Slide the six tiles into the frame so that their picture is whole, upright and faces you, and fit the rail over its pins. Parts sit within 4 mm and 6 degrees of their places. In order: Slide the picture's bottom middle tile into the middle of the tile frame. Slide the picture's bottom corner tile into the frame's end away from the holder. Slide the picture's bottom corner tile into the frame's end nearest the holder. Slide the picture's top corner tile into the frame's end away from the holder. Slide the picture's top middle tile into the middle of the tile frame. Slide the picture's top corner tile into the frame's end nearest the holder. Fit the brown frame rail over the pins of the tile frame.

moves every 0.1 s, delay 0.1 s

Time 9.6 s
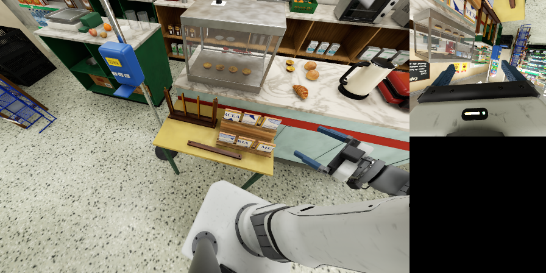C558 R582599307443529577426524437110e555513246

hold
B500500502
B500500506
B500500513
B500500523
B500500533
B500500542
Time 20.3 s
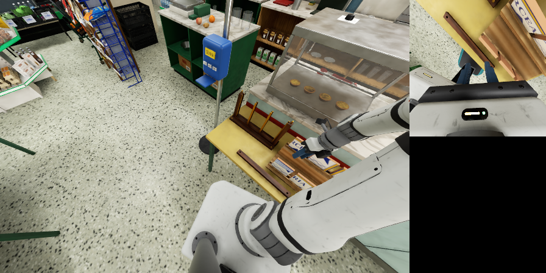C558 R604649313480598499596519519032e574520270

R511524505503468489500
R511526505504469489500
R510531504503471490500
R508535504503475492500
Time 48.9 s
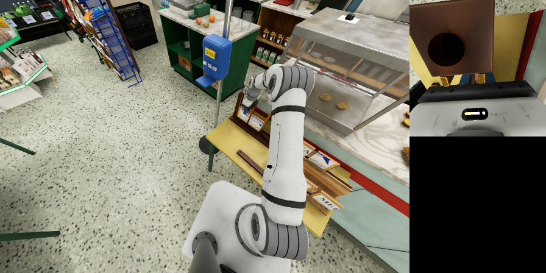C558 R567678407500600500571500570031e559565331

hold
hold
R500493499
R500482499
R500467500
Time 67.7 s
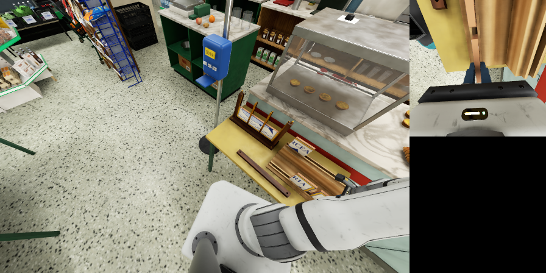C558 R650682271500600500572500569011e613538261

R500495500
R500487500
R500481500
R500479500
R500483500
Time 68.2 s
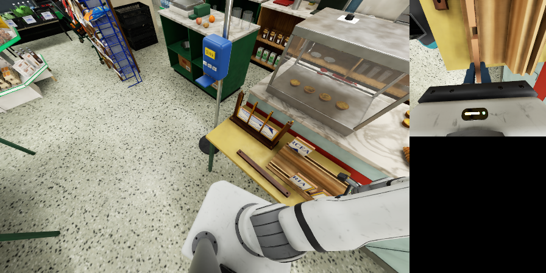C558 R650678271500600500572500569011e610536260

R500490500
hold
hold
hold
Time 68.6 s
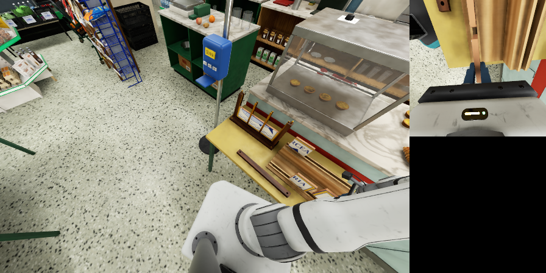C558 R650674272500600500573500569011e607533260

R499487500
R500473499
R500457500
R498450502
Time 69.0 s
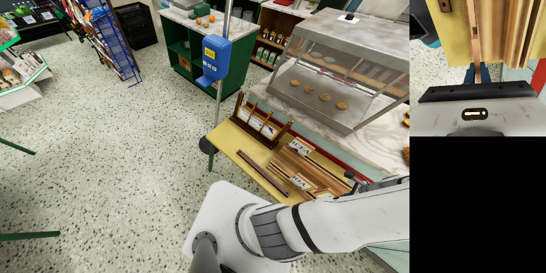C558 R650667271500600500573500569011e600529258

R491452515
R482460529
R475472542
R472481548
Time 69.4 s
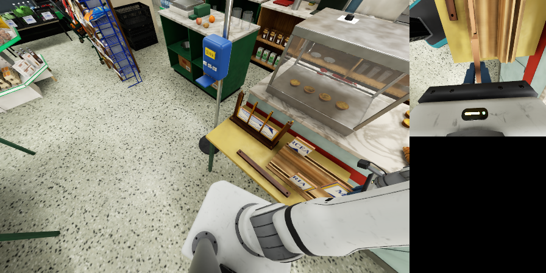C558 R645650279500600500573500569011e585521258

R471486550
R470487551
R470486551
R470486551
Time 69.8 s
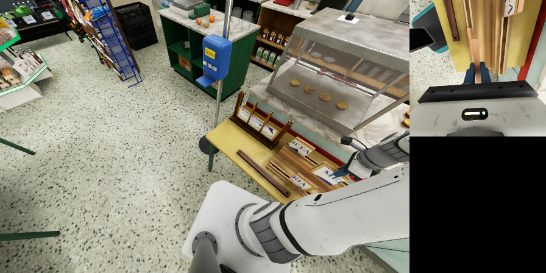C558 R633644298500600499572500569011e577519263

R471486551
R470486551501499501500
R470486551
R470486551
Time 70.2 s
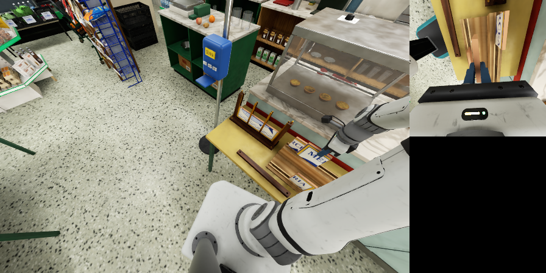C558 R621639318500600499572501569011e571519268

R471486551501500500500
R471486552
R470486551
R470487551
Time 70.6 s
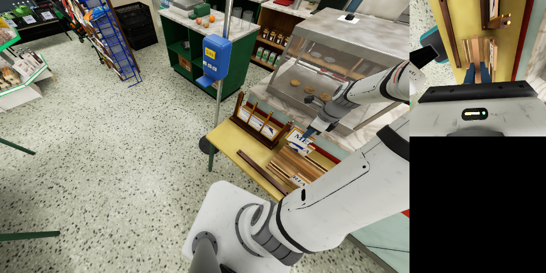C558 R609633338500600499572500570011e568520275

R470487551
R470486551
R470486551
R471486550
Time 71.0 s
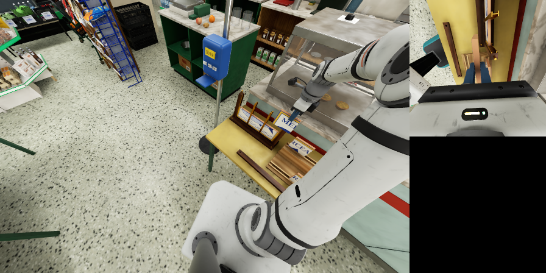C558 R599629355500600499572500570011e566522282

R471486550
R470486550
R470486550
R470486550
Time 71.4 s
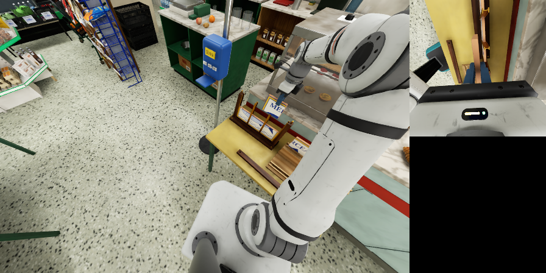C558 R585623377500600499572500570011e562529296

R471486549501499501500
R471487549
R472494546
R475502541
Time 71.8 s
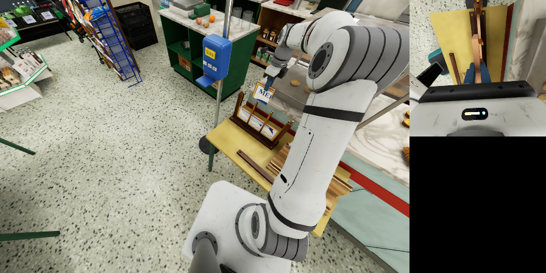C558 R573617397500600499571501570011e559538310

R484511526
R493515512501500500500
R499512502
R500507499
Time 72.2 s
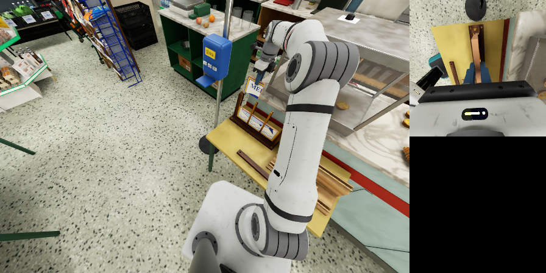C558 R568621406500600500571500570011e557544315

hold
hold
hold
R500499500
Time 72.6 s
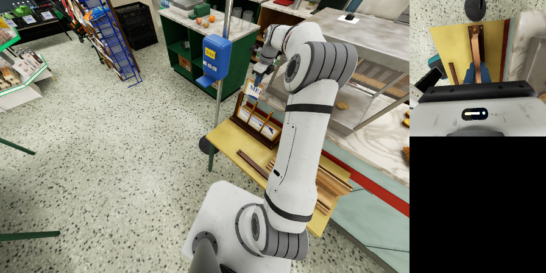C558 R567623406500600500571500570011e557544316

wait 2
R500499499
R500501499
R500504500
R500506500
R500506500
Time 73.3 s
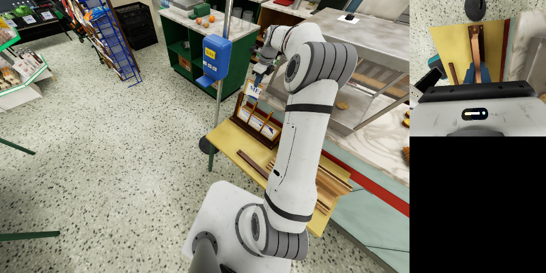C558 R568625407500600500571500570011e557545316

R500506500
R500507500
R500506500
hold
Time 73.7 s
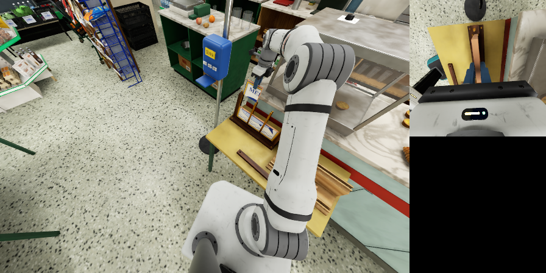C558 R568628407500600500571500570011e558545317

hold
hold
R500511500
R500525500
R501541501
